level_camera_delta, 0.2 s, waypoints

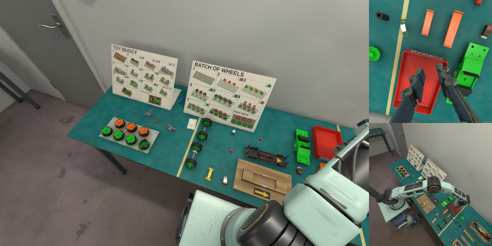R 710 655 312, 0 100 1, -98 0 -18, 27. Base. Camera 767, 0 82 57, 100 0 0

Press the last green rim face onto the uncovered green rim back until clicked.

R500500500 B500468500
